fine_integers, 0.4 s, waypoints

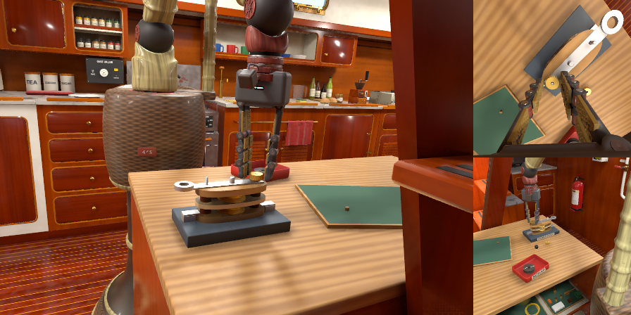R 658 290 114, 0 0 -100, -44 -90 0, 34. Base. Camera 1246 190 285, -96 10 -25, 9 99 6
65778,29027,11358,30595,-7034,42,3374,0,0,0

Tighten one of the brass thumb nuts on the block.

65800,28993,11352,31212,3231,15,1679,9,-3,1
